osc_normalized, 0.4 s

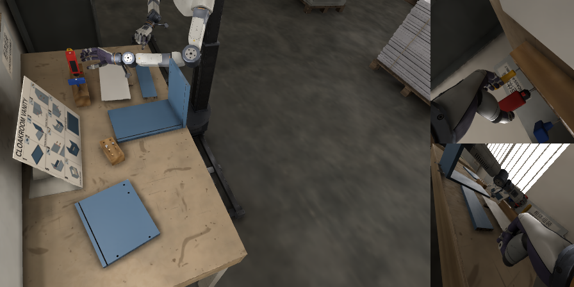R 367 49 915, 33 34 -88, 61 64 47, 0, tips 21 44 80, 17 47 124, 6 44 75, -10 41 66, -23 39 60. L 712 280 1002, 98 20 -8, -20 98 6, 70, tips 15 -4 124, 21 -89 125, 4 -89 125, -12 -90 122, -28 -91 108. Base. Camera 719 1577 1888, -38 -53 -76, -90 41 16

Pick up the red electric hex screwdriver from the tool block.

[0.000, 0.000, 0.000, 0.000, 0.000, 0.000, 1.00, 0.000, 0.000, 0.000, 0.000, 0.000, 0.000, 0.000, 0.000, 0.000, 0.000, 0.000, 0.000, 0.000, 0.000, 0.000, 0.071, 0.016, 0.008, 0.058, -0.006, 0.003, -0.45, 0.000, 0.000, 0.000, 0.000, 0.000, 0.000, 0.000, 0.000, 0.000, 0.000, 0.000, 0.000, 0.000, 0.000, 0.000, 0.000, 0.000, 0.000]
